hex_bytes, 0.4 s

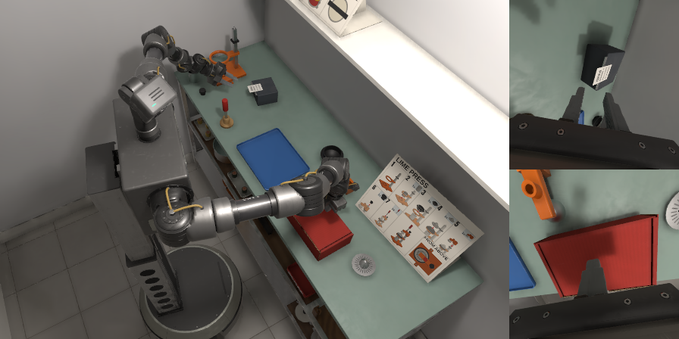R 288 1383 799, -3 100 6, 50 7 -86, 0. L -112 1398 1541, 80 60 5, 58 -79 18, 33. Base. Camera 1531, 0 81 58, 100 0 0

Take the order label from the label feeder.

800800800800800800FFB8367A0A355B37B7895B45800800800
